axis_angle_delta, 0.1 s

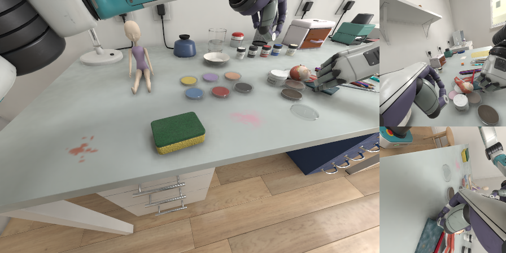R 492 -465 13, 54 -10 -84, -1 99 -13, 0, tips 15 41 122, 17 53 120, 6 35 80, -8 30 71, -17 31 63. L 581 -323 126, -14 -52 -84, -61 71 -34, 0, tips 17 -40 104, 20 -52 101, 7 -34 78, -8 -30 71, -17 -31 63. Camera 242 -17 209, 67 -15 -73, -21 -98 0

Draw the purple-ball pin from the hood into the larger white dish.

right position: 0.2 -0.2 -0.1; rotation: -0.42 0.53 -0.73 0.1; thumb: 0.0 0.5 -0.2; index: 0.0 -0.4 -0.1; middle: 0.1 -0.1 -0.1; ring: 0.0 0.0 -0.1; little: 0.1 0.0 0.0
left position: 0.1 0.0 0.0; thumb: 0.1 -0.2 -0.1; index: 0.0 0.2 -0.1; middle: 0.0 0.0 0.0; ring: 0.0 0.0 -0.1; little: 0.0 0.0 0.0
